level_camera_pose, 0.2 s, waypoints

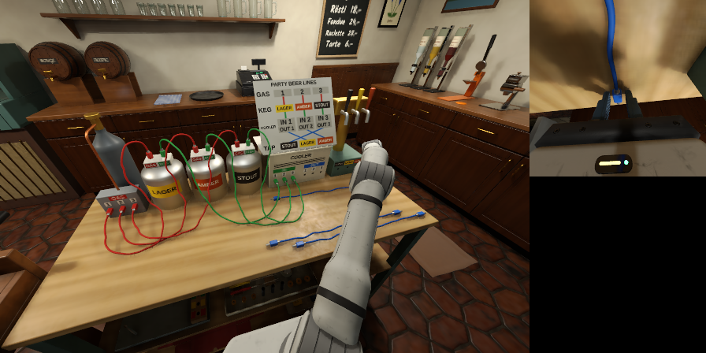R 576 580 748, 49 86 12, -23 0 97, 27. Base. Camera 1396, 0 60 80, 100 0 0
R644645437549586512477500597027 B500500500

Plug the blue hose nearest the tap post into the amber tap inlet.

hold
